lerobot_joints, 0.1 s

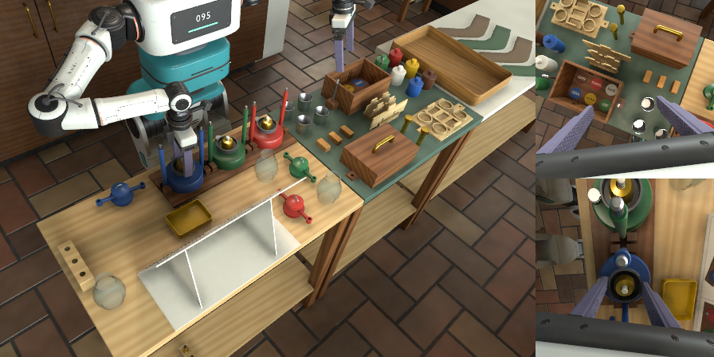R joints 74 55 -87 132 -103 89 -4, 326 -198 70, 0 0 -100, 98 -18 0, 68. L joints 114 96 -93 128 -93 101 -120, 345 443 229, 22 13 -97, 50 -87 0, 128. Torso joints 378. Base. Camera 1107 -633 1059, -45 47 -76, 63 77 10
{"right_j1.pos": 74.2, "right_j2.pos": 55.2, "right_j3.pos": -86.5, "right_j4.pos": 131.6, "right_j5.pos": -103.0, "right_j6.pos": 89.0, "right_j7.pos": -3.6, "right_grip.pos": 53, "left_j1.pos": 113.9, "left_j2.pos": 95.8, "left_j3.pos": -93.2, "left_j4.pos": 127.9, "left_j5.pos": -92.7, "left_j6.pos": 100.6, "left_j7.pos": -119.7, "left_grip.pos": 100, "t1.pos": 378.1, "forward.pos": 0.0, "left.pos": 0.0, "turn_left.pos": 0.0}

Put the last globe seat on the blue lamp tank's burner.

{"right_j1.pos": 73.9, "right_j2.pos": 55.2, "right_j3.pos": -86.7, "right_j4.pos": 131.7, "right_j5.pos": -103.4, "right_j6.pos": 88.7, "right_j7.pos": -3.6, "right_grip.pos": 51, "left_j1.pos": 113.9, "left_j2.pos": 95.9, "left_j3.pos": -93.2, "left_j4.pos": 128.0, "left_j5.pos": -92.7, "left_j6.pos": 100.6, "left_j7.pos": -119.7, "left_grip.pos": 100, "t1.pos": 378.2, "forward.pos": -0.2, "left.pos": 0.0, "turn_left.pos": 0.0}
